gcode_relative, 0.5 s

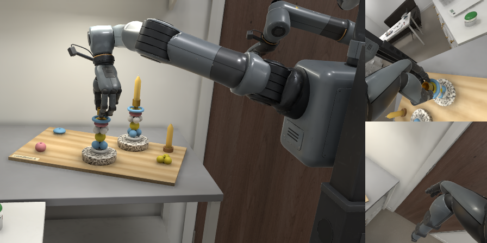R 498 86 1091, 0 0 -100, 100 0 0, 96, tips 17 -13 122, 29 106 123, 6 107 125, -18 107 121. L 405 599 978, 17 6 -98, 91 37 18, 21, tips 18 -27 123, 25 -65 125, 6 -65 124, -13 -42 56. Base. Camera -884 686 1382, 92 -25 -31, -22 -97 11

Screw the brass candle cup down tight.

T2 G91 G1 X-0.6 Y0.1 Z2.3 A-0.3 B0.1 C7.3 S25.4
T2 M100 (thumb) -0.4 12.3 2.3
T2 M100 (index) 0.0 -8.0 1.5
T2 M100 (middle) 0.0 -5.7 1.4
T2 M100 (ring) -0.1 0.8 0.0
